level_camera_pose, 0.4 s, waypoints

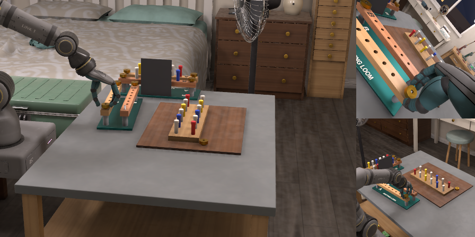R -212 581 1726, 0 100 1, 99 0 11, 27, tips 12 19 104, 18 59 105, 4 58 104. Base. Camera 662, 1 34 94, 100 -2 0
R447645682500600501599500511027t500500500i500500500m500500500 B500500500

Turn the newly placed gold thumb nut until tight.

R447646681500600500545500589028t500501500i500499500m500501501
